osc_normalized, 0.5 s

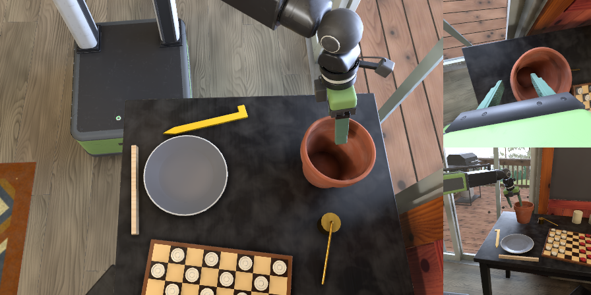R 572 579 128, 26 21 -94, 97 -9 24, 70. Camera 896 287 896, -36 4 -93, 10 100 1

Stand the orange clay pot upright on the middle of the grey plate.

[-0.002, -0.002, -0.283, 0.017, -0.021, 0.000, -0.27]
